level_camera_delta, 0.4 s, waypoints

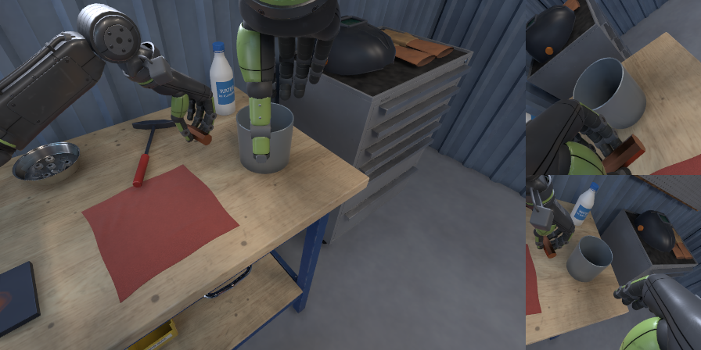R 7 155 256, 0 100 0, 15 0 99, 96, tips 15 -12 123, 21 106 124, 4 106 125, -13 107 122, -28 104 102. L -133 325 469, -3 100 -4, -73 -5 -68, 18, tips 16 -29 124, 20 -63 125, 5 -62 125, -13 -58 122, -28 -59 109. Camera 502, 0 69 73, 100 0 0

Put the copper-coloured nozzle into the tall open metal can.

R500500500500500500500 L575496558499493502486t498484495i500510497m499504498r500503499l500500500
